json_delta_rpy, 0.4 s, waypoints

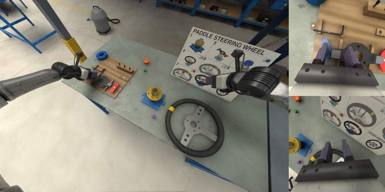R 507 -330 182, 63 14 -76, 21 -98 0, 29. L 659 356 52, 56 -31 -76, -49 -87 0, 50. Base. Head 0 63. Camera 223 0 563, 45 0 -89, 0 -100 0

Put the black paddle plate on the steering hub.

{"right": {"position": {"x": -0.1, "y": -0.2, "z": -0.2}}, "left": {"position": {"x": -0.1, "y": -0.3, "z": -8.3}}, "base": {"forward": 0.1, "left": 0.1, "turn_left": 0.0}}
